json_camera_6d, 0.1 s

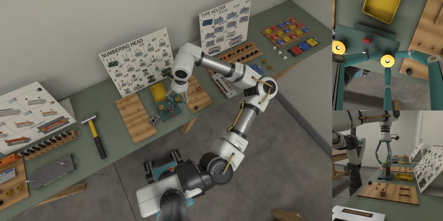R 65 -66 821, 0 36 93, 97 -24 9, 38, tips 0 -25 199, 22 13 199, -22 13 200. Camera 869, 0 -36 -93
{"arm": {"position": [0.065, -0.066, 0.821], "rotation": [-0.258, -0.903, 0.344, 0.966, -0.241, 0.092], "gripper": 0.038, "thumb": [0.000, -0.025, 0.199], "index": [0.022, 0.013, 0.199], "middle": [-0.022, 0.013, 0.200]}}

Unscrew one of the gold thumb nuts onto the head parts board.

{"arm": {"position": [0.065, -0.065, 0.821], "rotation": [0.367, -0.870, 0.330, 0.930, 0.343, -0.132], "gripper": 0.037, "thumb": [0.000, -0.025, 0.199], "index": [0.022, 0.013, 0.199], "middle": [-0.022, 0.013, 0.199]}}
